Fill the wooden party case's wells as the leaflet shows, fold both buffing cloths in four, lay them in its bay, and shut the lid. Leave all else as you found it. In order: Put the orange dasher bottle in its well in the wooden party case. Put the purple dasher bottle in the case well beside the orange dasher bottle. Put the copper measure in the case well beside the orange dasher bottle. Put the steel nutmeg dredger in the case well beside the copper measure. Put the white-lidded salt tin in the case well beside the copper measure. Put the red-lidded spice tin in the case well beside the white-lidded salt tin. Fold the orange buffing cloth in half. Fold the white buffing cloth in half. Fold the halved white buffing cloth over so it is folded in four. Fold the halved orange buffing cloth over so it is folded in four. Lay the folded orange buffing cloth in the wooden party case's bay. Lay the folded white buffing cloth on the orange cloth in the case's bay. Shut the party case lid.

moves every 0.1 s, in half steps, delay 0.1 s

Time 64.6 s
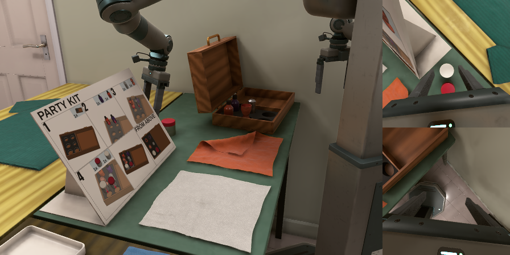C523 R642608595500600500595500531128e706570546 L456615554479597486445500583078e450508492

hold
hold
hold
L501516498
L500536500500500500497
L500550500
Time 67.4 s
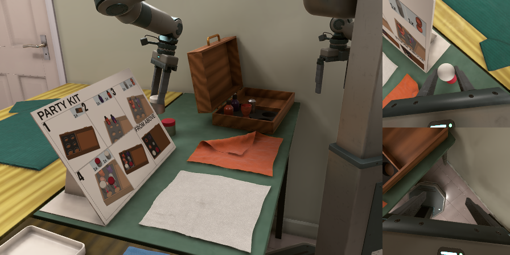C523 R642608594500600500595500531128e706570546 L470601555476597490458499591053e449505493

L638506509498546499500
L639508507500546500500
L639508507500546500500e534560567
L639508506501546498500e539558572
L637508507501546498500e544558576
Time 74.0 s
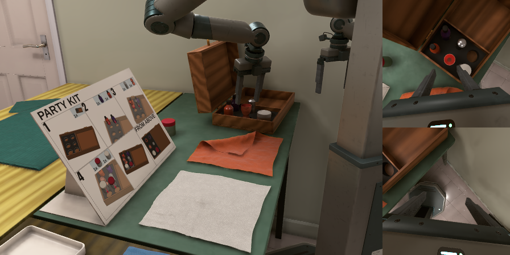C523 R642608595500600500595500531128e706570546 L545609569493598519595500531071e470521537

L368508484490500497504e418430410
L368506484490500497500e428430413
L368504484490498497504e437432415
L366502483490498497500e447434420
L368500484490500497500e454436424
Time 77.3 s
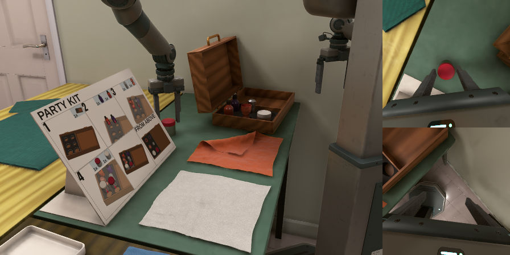C523 R642608595500600500595500531128e706570546 L473628563500600500595500532066e450500507

hold
L502498499502500501475
hold
hold
hold
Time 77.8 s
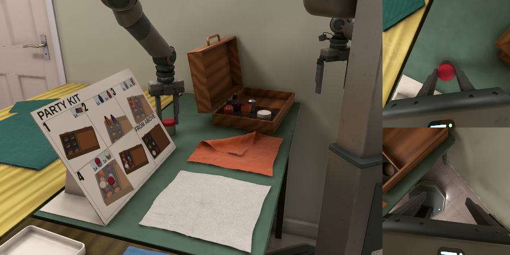C523 R642608595500600500595500531128e706570546 L473628563500600501595500532053e450501507

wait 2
L502470499
L502438499
L502400499e482446473
L505380497
L523376498
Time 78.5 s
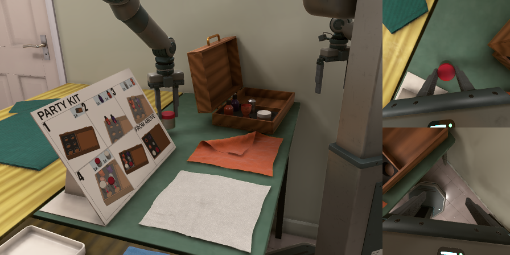C523 R642608595500600500595500531128e706570546 L473615563500600501595500531053e447494502

L548388498
L582426501498500499500
L611462504
L629492505e515522568
L637502505e520530580
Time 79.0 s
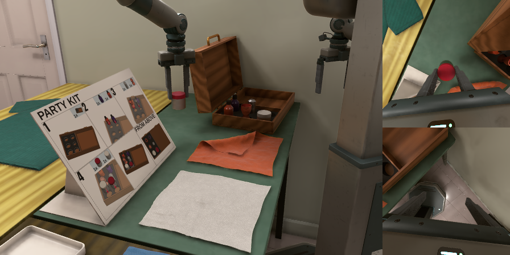C523 R642608595500600500595500531128e706570546 L492601564500600500595500532053e447490504

L637504507e527534588
L639504507e534542592
L637500513e540540599
L636498519
L634496527
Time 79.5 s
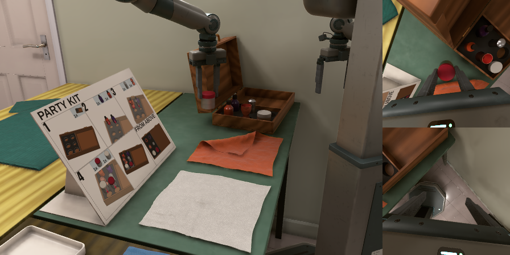C523 R642608595500600500595500531128e706570546 L518602566500600500595500532053e454498524

L633494531
L631492537e574538612
L630490540
L628488546
L627486550
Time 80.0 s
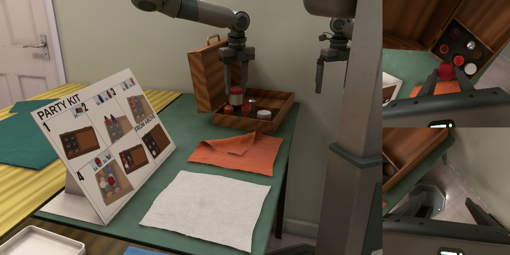C523 R642608595500600500595500531128e706570546 L545600575500600500595500532053e470507547

L625486551e598522600
L623486553e602518593
L617494549e602518583
L606506544e596522567
L581532532e576532543
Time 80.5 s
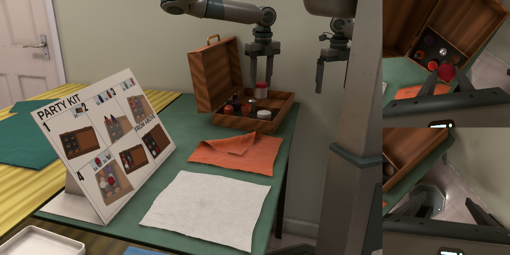C523 R643608595500600500595500531128e706570546 L570599586500600500595501532053e491511565

L551554520e555538521
L523566508
L508564502
L501546498
hold
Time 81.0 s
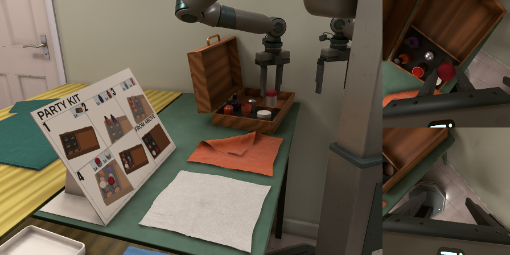C523 R643608595500600500595500531128e706570546 L577611588500600500595500532053e498519567

hold
hold
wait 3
L497498497
hold
L497498497
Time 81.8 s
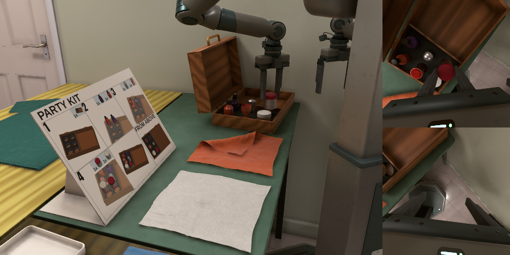C523 R643608595500600500595500531128e706570546 L577612588500600500595500532053e498520567

hold
hold
L499514498
L498532499
L499540498
L500534500
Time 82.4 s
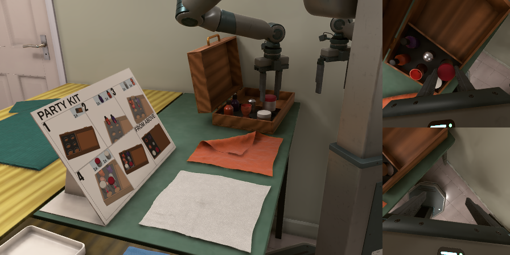C523 R643608595500600500595500531128e706570546 L576616588500600500595500532053e499522566

L501526498
L500524500
L499524498
L499524498
L499524498
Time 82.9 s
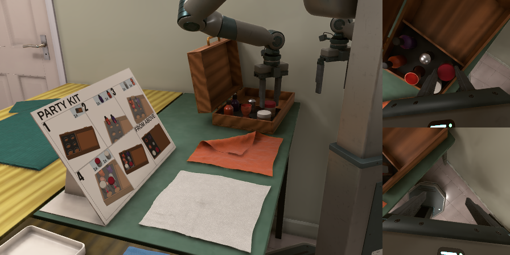C523 R643608595500600500595500531128e706570546 L576623588500600500595500532053e500526564

L499522498e508508500
L501514498
hold
hold
hold
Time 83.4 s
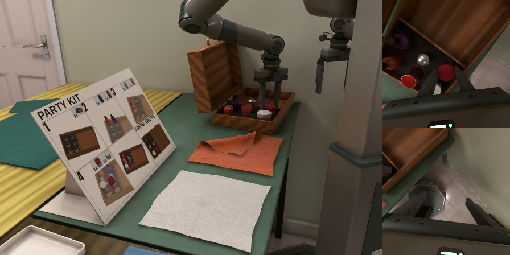C523 R643608595500600500595500531128e706570546 L576625588500600500595500532053e501527564

L499498498500500500510
L499498498500500500507
hold
hold
L501494498
L501470498
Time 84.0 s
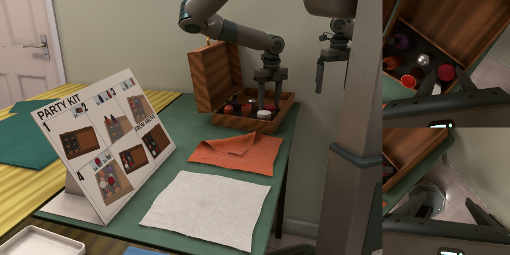C523 R643608595500600500595500531128e706570546 L576625588500600500595500532060e501527564

L501440498
L499404496
L501386490e478440521
L504388486e482440522
L505408483e489448520
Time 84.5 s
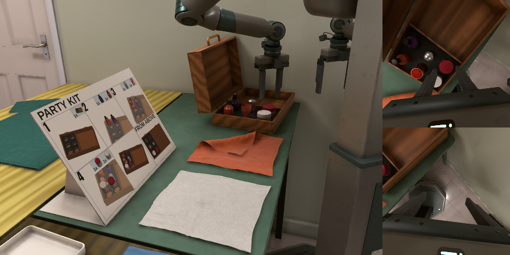C523 R643608595500600500595500531128e706570546 L577607588500600501595500532060e497518567

L504442485
hold
hold
hold
hold
B499501502
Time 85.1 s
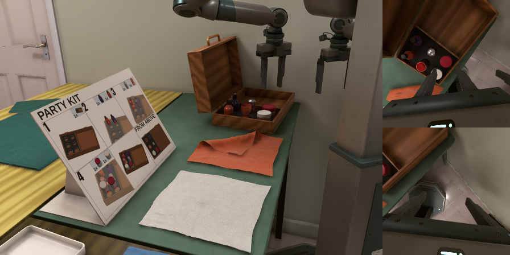C523 R643608595500600500595500531128e706570546 L577600586500600500595500532060e496514569

B495502510
B489504521
B483506532
B477509542
B472511552
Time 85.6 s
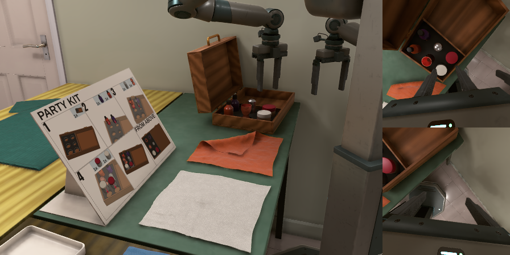C523 R633608590500600500592500539128e700570547 L569600576500600500592500540060e490514551

B467512561
B463513568
B460514574
B458514579
B457514582
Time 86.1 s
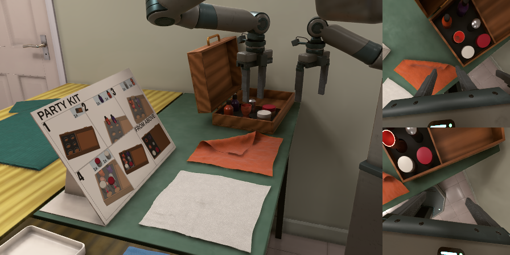C523 R608608571500600500580500561128e684570546 L549600541500600500579500561060e478514498

B456514583
B456515582
B456515581
B459514577
B462513572
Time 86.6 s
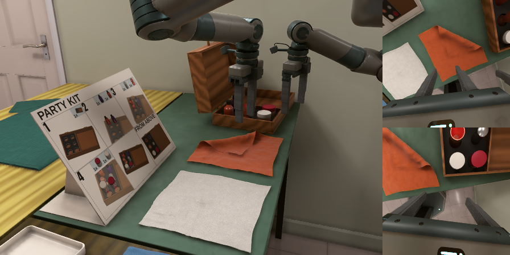C523 R585608542500600500559500581128e665570540 L538600496500600500558500581060e483514435

B465512565
B469511558
B474510549
B480508539
B485506528
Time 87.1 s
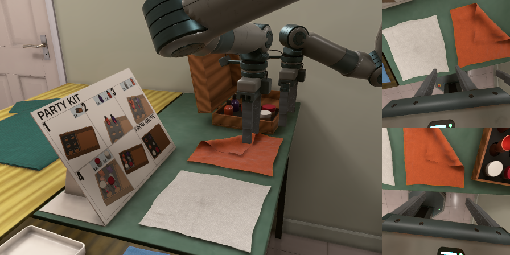C523 R576608519500600500542500591128e654570533 L538600465500600500541500591060e496514394

B491503517
hold
hold
hold
L502498499
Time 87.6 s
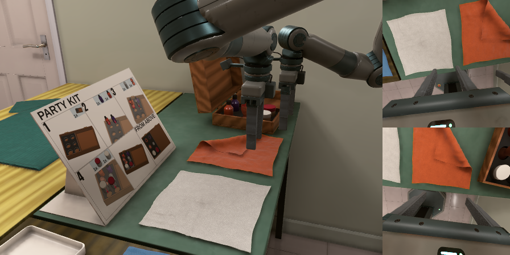C523 R574608516500600500539500592128e652570532 L538600461500600500538500592060e499514388

hold
hold
hold
hold
hold
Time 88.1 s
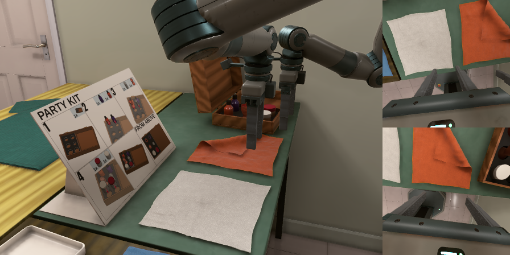C523 R575608516500600500539500592128e653570532 L538600461500600500538500592060e499514388

R502494504500490500496e496486529 L504496503500508500500
R502488508500480500491e492472557 L508492507500518500500
R503482516500468500500e489454583 L513488514500530500500
R503480521500462500494e488446593 L516486519500538500500
R502478523500456500500e487438596 L518484523500542500500
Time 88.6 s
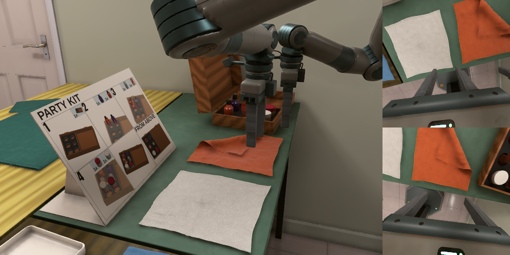C523 R575606519500600501522499598113e652564543 L540599463500600500553500585060e498512391

R504476522500456500495e485434592 L518484523500542500500
R503476521500454500500e485432588 L519484520500542500500
R503476521498456501494e485430583 L519484520500544500500
R502476521498454501500e482428578 L516484519500544500500
R502474521497456499494e483430571 L517484521500544500500
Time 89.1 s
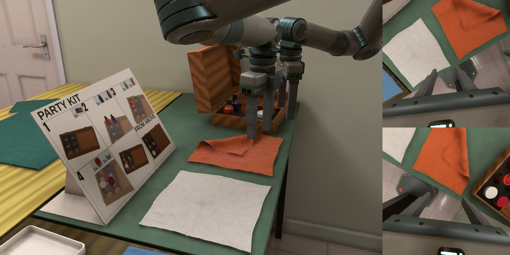C523 R575602523500600501492499600102e649550561 L543596468500600500575500566060e498507399

R503474521499454498500e486438558 L518484518500542500500
R503476521500456500495 L519484520500542500500
R503476521500454500500 L517484521502542499500
R502476521500456500494 L517484521502544499500
R502476521500454500500 L519484520500544500500
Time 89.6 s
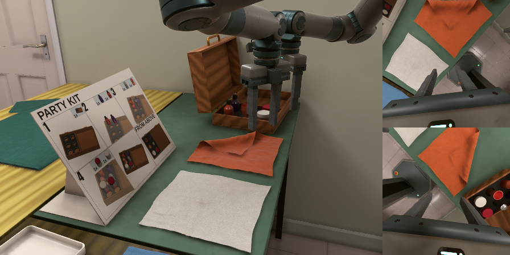C523 R575597528500600500460500592085e647539571 L547593472500600500592500540060e499503406

R502476521500456500495 L516484519500544500500
R503476521500454500500 L517484521500542500500
R502476521500456500494 L517484521500542500500
R502476521500454500500 L519484520500542500500
R502476521500456500494 L517484521501544502500e506474535
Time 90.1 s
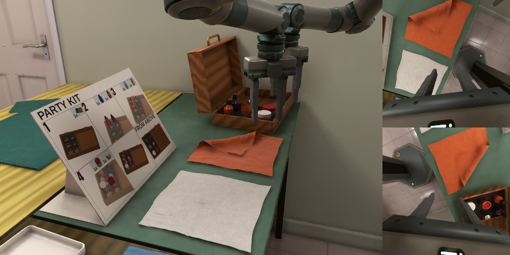C523 R575592533500600500432500574074e648531576 L550590477500600500600500509060e500499413

R502476521500454500500 L516484519500544500500
R502476521500456500495 L519484520500544500500
R502474521500456500500 L518484518500542500500
R503476521500456500497 L516484519502540499500
R503478516500462500500 L514486515502536499500
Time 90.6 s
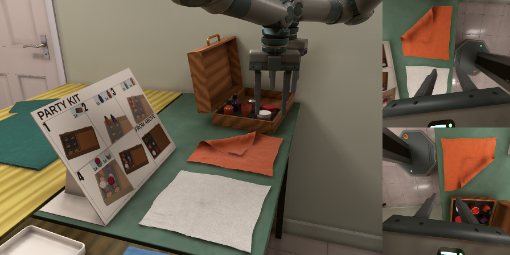C523 R576588538500600500412500548060e648524581 L553587482500600500598500478060e502494420

R503482514500468500500 L511488513500528500500
L508492507500518500500
hold
hold
hold
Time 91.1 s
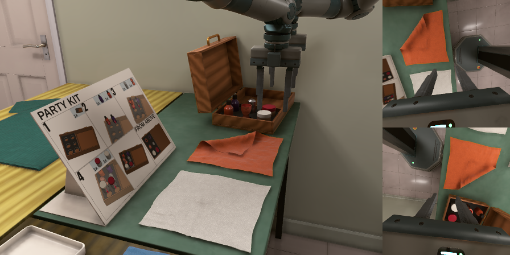C523 R576586540500600500406500535060e649521582 L555586484500600500594500465060e502493422

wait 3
R502496495
hold
R502496495
hold
hold
R501500497 L503502496
R501510497e500514500 L503510496e501508502
R501524497e500528500 L503524496e501522502
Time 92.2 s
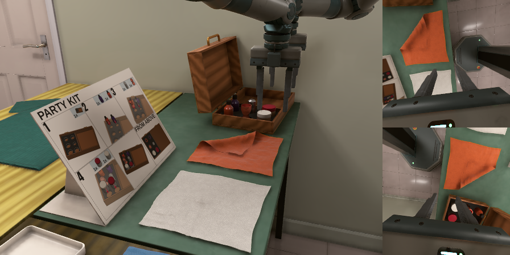C523 R576586540500600500406500535060e649522582 L555586484500600500594500466060e502493422

R501540497e500544500 L501540497e501540502
R501554497e499554498 L501554497e500554500
R501564497e501558497 L501564497e502564499
R501558497e501556497 L501560497e502558499
R501550497e500550500 L501550497e500552500
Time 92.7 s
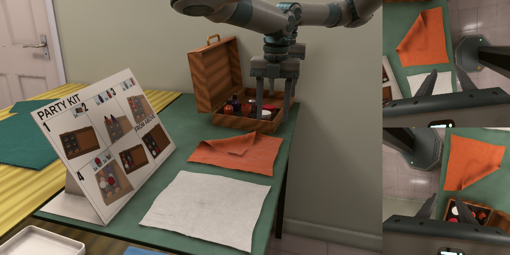C523 R576596540500600500406500535060e649532582 L555596484500600500594500466060e503504422

R503546496e500550500 L501546497e500548500
R503548496e500550500 L501548497e500550500
R501546497e500550500 L501548497e500550500
R501544497e498548501 L501546497e500548500
R501544497e498548501 L501546497e500548500
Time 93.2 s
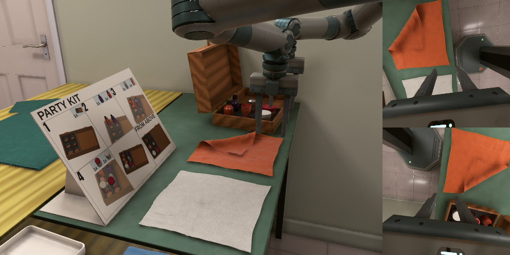C523 R576606540500600500406500535060e649542581 L555607484500600500594500466060e503514422

R501546497e498550501 L501546497e500548500
R502548499e500550500 L501548497e500550500
R502548499e500550500 L501546497e500550500
R501546497e498550501 L501546497e500550500
R501544497e498550501 L501544497e500548500
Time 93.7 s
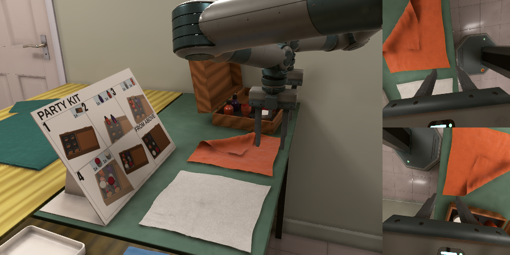C523 R576617540500600500406500535060e649552582 L555617484500600500594500466060e503524422

R501536497e496548502 L501538497e498544501
R501524497e496536502 L501524497e498530501
hold
hold
R501498497
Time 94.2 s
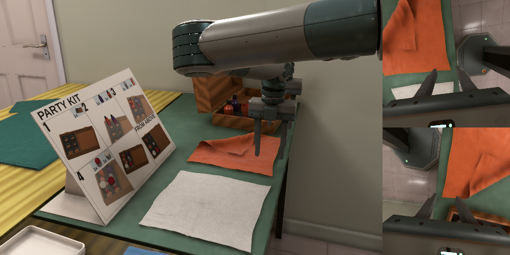C523 R576623540500600500406500535060e649559582 L555623484500600500594500466060e502530422

hold
hold
R500520496500498500489 L502520499500502500489
R501540493501498502480 L502540499500502500480
R500558491 L502558499
R501560493 L502560499
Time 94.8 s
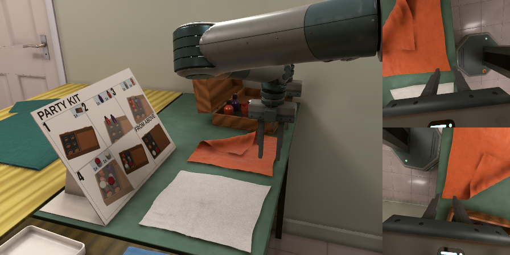C523 R576627540500600500406500534040e650561581 L555627484500600500594499465040e503533422

R501554493 L502554499
R500546496 L502544499
R500532496 L502534499
R502522499 L501522497
R501512497 L501512497
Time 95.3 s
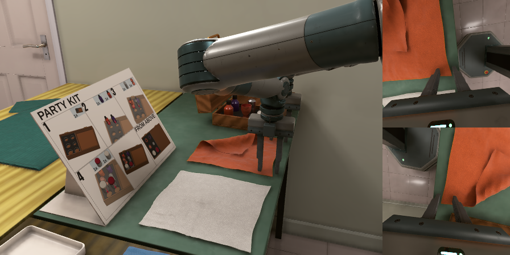C523 R576637539500600500406500534040e650565579 L555637484500600499594499465040e505540422

hold
hold
hold
R499504498499500498489 L499506498500500500489
R497504499499500498478 L497504499500500500478
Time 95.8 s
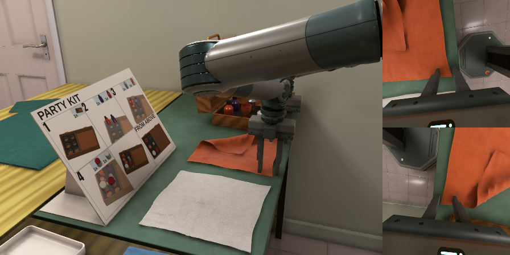C523 R576637539499600501406499534040e650565579 L555637484499600500594501465036e505540423

L497504499
R499504498499500498491 L497504499501500497491
R497504499 L496504500
R496504500499500498495 L497504499499500498495
L495504498
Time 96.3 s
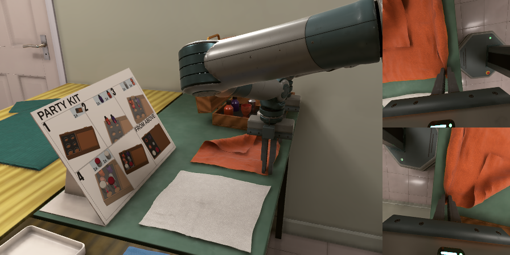C523 R575637539499600501406499534003e650565578 L554637485500600500594500465003e505540422

R494504501 L495504498
hold
hold
hold
hold
